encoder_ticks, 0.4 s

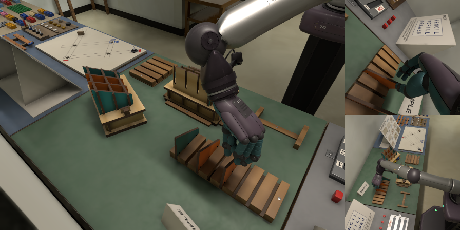R joints -2 76 -45 46 -95 -83 46, 719 -39 889, 22 0 -97, 0 100 0, 12, tips 15 33 125, 23 60 126, 6 60 125, -10 40 66, -21 39 59. Torso joints 713. Base. Camera 1015 41 1277, -55 -47 -69, -63 78 -2
2022,2914,1540,2575,962,1102,2577,12,15,33,125,23,60,126,6,60,125,-10,40,66,-21,39,59,713,0,0,2048

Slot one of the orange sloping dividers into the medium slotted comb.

2025,2929,1545,2570,968,1113,2568,12,15,33,125,23,60,126,6,60,125,-10,40,65,-21,39,60,713,0,0,2048
